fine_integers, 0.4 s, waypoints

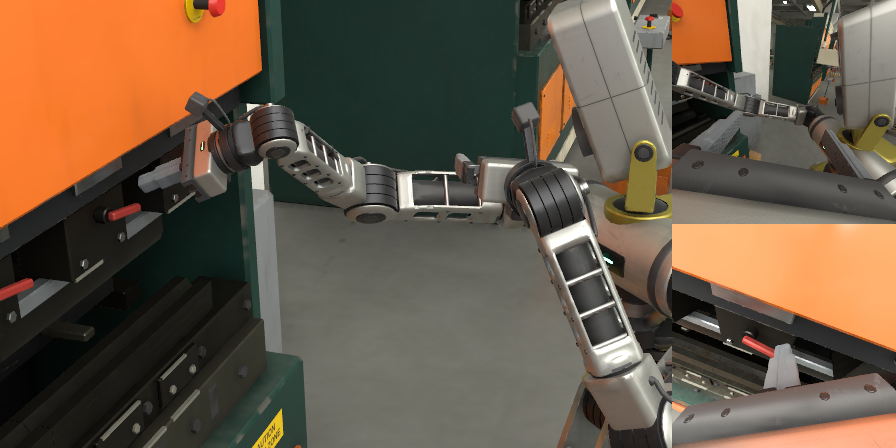R 695 -293 1306, 75 -53 -39, -36 -83 44, 0. L 318 67 1374, -35 -93 -14, -92 37 -12, 110. Camera 1044 1152 1832, -38 -84 -38, -91 42 -3
69451,-29339,130591,22173,-1359,12540,0,31847,6709,137383,9418,-15562,9731,11000

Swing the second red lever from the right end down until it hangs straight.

72038,-30221,130197,22492,-1448,12924,0,31842,6683,137389,9417,-15564,9727,11000
